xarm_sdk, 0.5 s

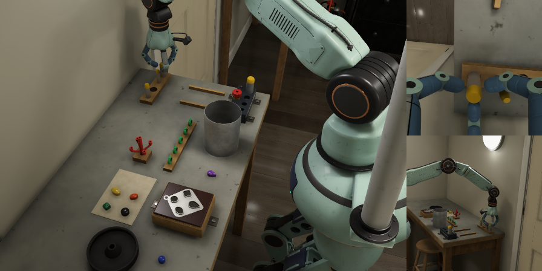R 567 -276 48, 0 0 -100, 41 91 0, 30, tips 0 -23 132, 20 11 132, -20 11 132. Base. Camera 91 719 783, 22 -68 -69, -95 -32 1
arm.set_servo_cartesian([567.1, -276.3, 48.1, -180.0, -0.3, 155.6])
arm.set_gripper_position(182)
arm.move_thumb(0.0, -23.2, 132.3)
arm.move_index(20.3, 11.1, 132.1)
arm.move_middle(-20.3, 11.5, 132.3)
base.move(0.0, 0.0, 0.0)

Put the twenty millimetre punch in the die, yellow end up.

arm.set_servo_cartesian([567.1, -276.3, 50.1, -180.0, -0.3, 155.6])
arm.set_gripper_position(92)
arm.move_thumb(0.0, -15.8, 132.4)
arm.move_index(13.1, 7.4, 132.1)
arm.move_middle(-12.9, 7.7, 132.3)
